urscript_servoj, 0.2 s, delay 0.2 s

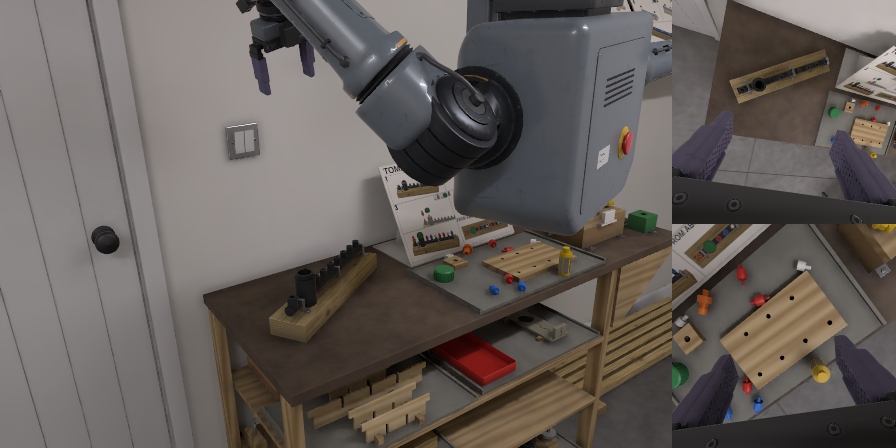R joints 76 125 -98 127 -56 -17 -45, 205 -593 216, 22 -20 -95, -72 -69 -2, 94. L joints 138 19 -110 89 -65 41 -24, 513 20 574, 17 -28 -94, -26 -94 23, 94. Torso joints 753. Base. Camera -290 824 692, 61 -71 -36, -77 -64 -5
servoj([1.3246, 2.1813, -1.7093, 2.2246, -0.9828, -0.2930, -0.7898]) # right
rq_move(0) # right
servoj([2.4158, 0.3231, -1.9149, 1.5563, -1.1352, 0.7130, -0.4173]) # left
rq_move(0) # left
set_torso([0.753])
set_base([0.000, 0.000, 0.0000])

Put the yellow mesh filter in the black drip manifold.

servoj([1.3930, 2.2141, -1.9552, 2.2462, -0.9553, -0.4873, -0.4362]) # right
set_base([0.000, 0.000, -0.0001])
